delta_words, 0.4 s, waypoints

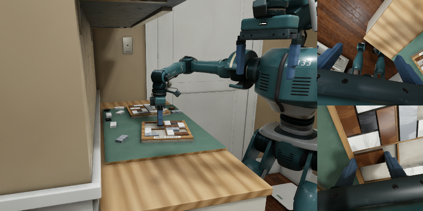R 4 347 1051, 1 100 1, 6 1 -100, 58. L 248 62 552, 0 100 0, -64 0 77, 110. Base. Camera 398, 0 25 97, 100 1 0

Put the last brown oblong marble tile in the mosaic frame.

R right 2 down 5 away 3 tipnear 1 tipleft 1 close 5 L right 0 B500500500
